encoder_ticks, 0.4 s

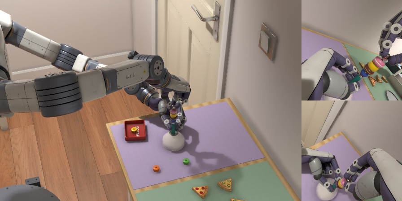R joints -43 131 37 102 99 -37 28, 597 -265 971, 0 0 -100, 95 30 0, 5, tips 15 35 124, 24 54 125, 6 56 125, -10 43 56, -22 42 51. L joints 51 -2 -62 64 80 -17 45, 602 -263 876, -20 -96 -21, -98 20 -1, 6, tips 15 -35 125, 24 -55 126, 6 -57 125, -10 -43 56, -22 -42 51. Torso joints 601. Camera 179 -1392 1973, 23 74 -63, 95 -30 -1
1556,3541,2466,3211,3175,1628,2369,5,15,35,124,24,54,125,6,56,125,-10,43,56,-22,42,51,2626,2031,1345,2780,2953,1858,2560,6,15,-35,125,24,-55,126,6,-57,125,-10,-43,56,-22,-42,51,601

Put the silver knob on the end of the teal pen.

1554,3542,2465,3211,3173,1630,2371,0,16,46,121,22,48,123,6,50,123,-10,42,56,-21,42,51,2625,2031,1345,2780,2954,1858,2559,0,18,-53,119,22,-44,121,5,-51,123,-11,-43,56,-22,-42,51,601
